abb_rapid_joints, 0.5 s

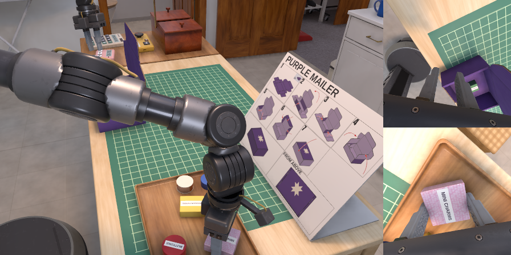R joints 84 46 -130 29 -60 35 -43, 531 -675 20, 0 0 -100, -80 -60 1, 63. L joints 100 34 -102 101 -70 12 19, 535 194 162, 0 -22 -98, 65 -74 17, 29. Torso joints 774. Base. Camera 259 -1010 624, 41 70 -58, 86 -50 0
T_ROB_R: MoveAbsJ [83.6,46.0,-130.3,28.7,-60.3,35.2,-43.0], vmax, fine, tool0;
T_ROB_R: g_MoveTo 63.0;
T_ROB_L: MoveAbsJ [99.9,34.2,-102.2,100.8,-70.0,11.9,18.8], vmax, fine, tool0;
T_ROB_L: g_MoveTo 28.9;
Set_torso [773.8];
Set_base [0.0,0.0,0.0];

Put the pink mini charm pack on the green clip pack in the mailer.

T_ROB_R: MoveAbsJ [93.7,55.3,-119.0,52.2,-70.4,17.0,-33.4], vmax, fine, tool0;
T_ROB_R: g_MoveTo 53.0;
T_ROB_L: MoveAbsJ [99.8,34.1,-102.2,100.7,-70.1,12.0,18.8], vmax, fine, tool0;
